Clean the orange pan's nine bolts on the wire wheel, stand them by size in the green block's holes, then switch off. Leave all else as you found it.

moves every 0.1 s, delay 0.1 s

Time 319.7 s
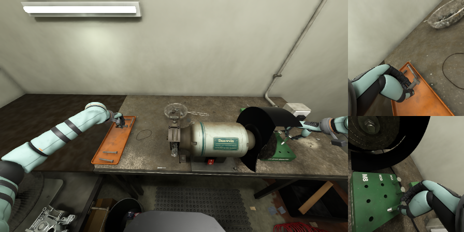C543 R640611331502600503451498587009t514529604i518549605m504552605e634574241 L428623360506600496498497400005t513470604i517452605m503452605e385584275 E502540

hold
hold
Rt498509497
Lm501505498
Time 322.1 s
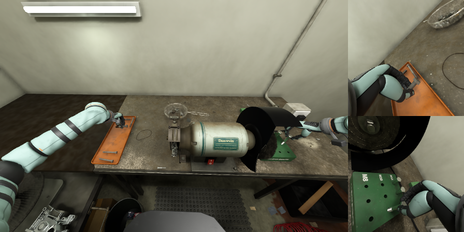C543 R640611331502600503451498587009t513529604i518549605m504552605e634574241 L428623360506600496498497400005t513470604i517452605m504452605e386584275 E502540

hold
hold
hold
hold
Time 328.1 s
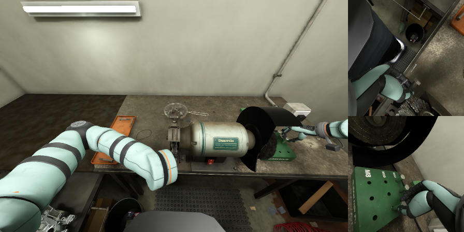C543 R640616331504600505451497587009t513529604i518549605m504552605e633577240 L495610303514548586506412548005t513470604i517452605m504452604e428577305 E502540

hold
hold
hold
hold
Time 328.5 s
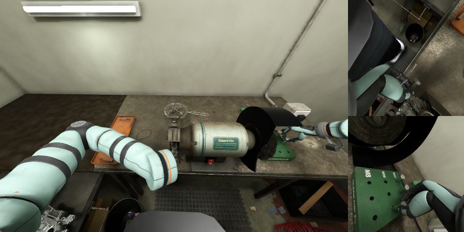C543 R640616331504600505451497587009t513529604i518549605m504552605e633577240 L495610303514548586506412548005t513470604i517452605m504452604e428577305 E502540

hold
hold
hold
Rt500508498m500493497
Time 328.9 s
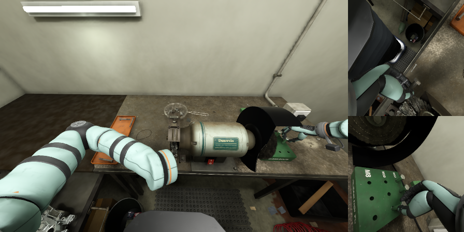C543 R640616331504600505451497587009t513529604i518549605m504552605e633577240 L495610303514548586506412548005t513470604i517452605m504452604e428577305 E502540

hold
hold
hold
hold
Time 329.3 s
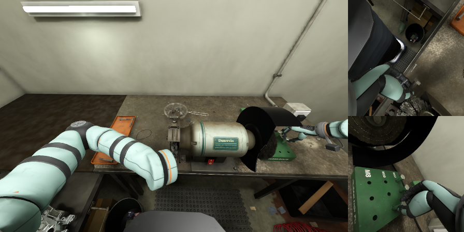C543 R640616331504600505451497587010t513529604i518549605m503552605e633577240 L495610303514548586506412548005t513470604i517452605m504452604e428577305 E502540

hold
Rt499507498m500495498 L500501501501500500500
Rt500503499i500499500m500498499 L500501502m500503499
Rt500499500i500501500m500501500 L499500502
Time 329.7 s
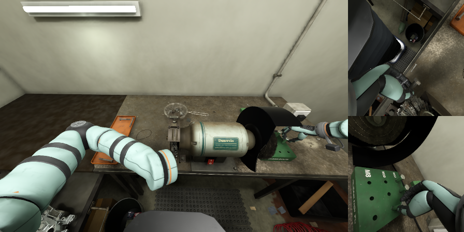C543 R640616331504600505451497587010t513529605i518549605m503552605e633577240 L495610303514548587506412548005t513470604i517452605m504452604e428577305 E502540

Rm500501500 L499500503
R500497499t500498500i500502500m500502500 L500500502
R500493499t500498500i500503500m500502500 L500500501
R499486500t500494500i500506500m500505500
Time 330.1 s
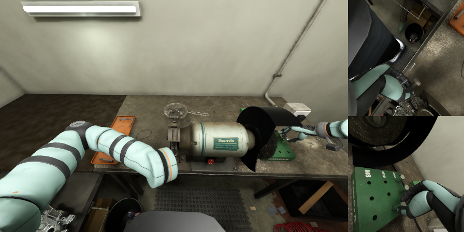C543 R640615331504600505451497587013t513527605i519550605m503554606e633576240 L495610304514548587506412547005t512470604i518452605m504451605e427577305 E502540

R499478500t500493500i500508500m500506500 Lm500506498
R498468501m500504500
R495460503t499496500i499504500
R492453506
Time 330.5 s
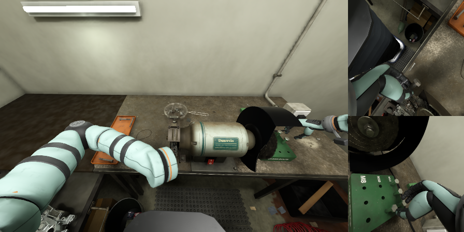C543 R639605332504600505451497587025t513521605i519558605m503559605e635571240 L495610305514548587507412547006t512469604i518452605m504451605e427577305 E502540

R489449508
R485448511499500500500
R480449514499501501500
R476451518499502502500
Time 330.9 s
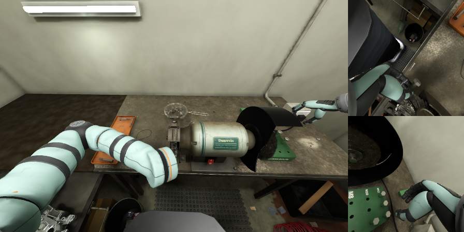C543 R635583336504600505451498587028t513519605i518559605m503559606e635560245 L495610305514548587507412547006t512469604i518452605m504451605e427577305 E502540

R472454520498502502500
R468457519498502502500 Lt503489496m500507497
R465461515499502502500
R460468508499503501500
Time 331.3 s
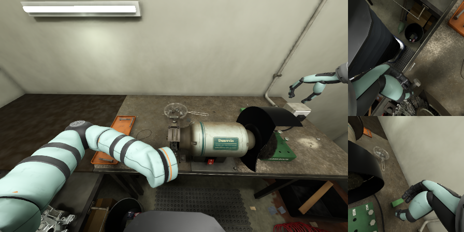C543 R623562344502600501454500589028t513519605i518559605m503559606e631552258 L495610305514548587507412547006t512469604i518452605m504451605e427577305 E502540

R454476500499504501500
R448484492500505501500
R445489487501505501500
R443492484501505501500
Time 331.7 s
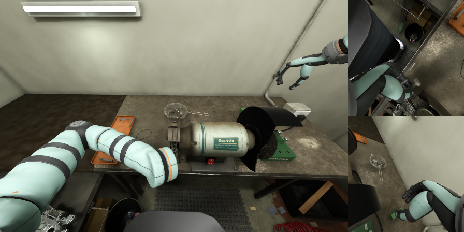C543 R603551345501600500459501591028t513519605i518559605m503559606e628546264 L495610305514548587507412547006t512469604i518452605m503451605e427577305 E502540

R442493484500505501500
R442494484500505501500
R443494484500505501500
R448494485500505501500
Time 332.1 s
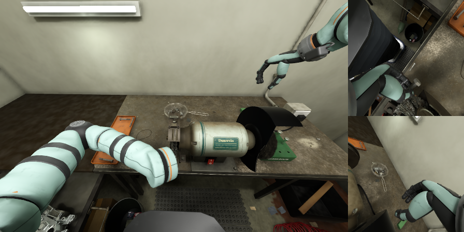C543 R578547339501600500467500594028t513519605i518559605m503559606e626541267 L495610305514548587507412547005t512469604i518452605m503451605e427577305 E502540

R455495487500504501500
R468496490 Lt504489496m500507496
R480498494500501501500e489492512
R491500496500501500500e493496508
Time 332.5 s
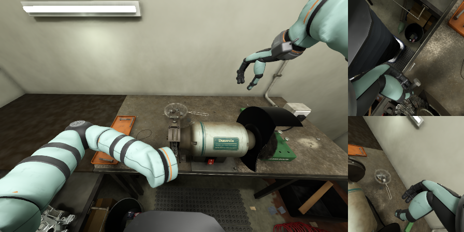C543 R559544334501600501473500596028t513519605i518559605m503559606e620536275 L495610305514548587507412547005t512469604i518452605m503451605e427577305 E502540

R498501498e496497504
Re498496501 L500501500
hold
hold
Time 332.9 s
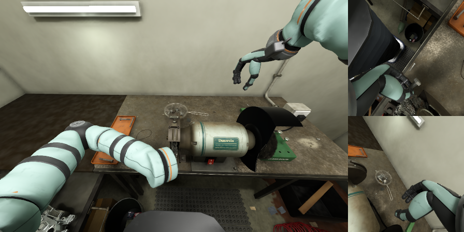C543 R556544334501600500473500596028t513519605i518559605m503559606e619536277 L495610305514548587507412547005t513470604i518452605m503451604e427577305 E502540

hold
hold
hold
hold
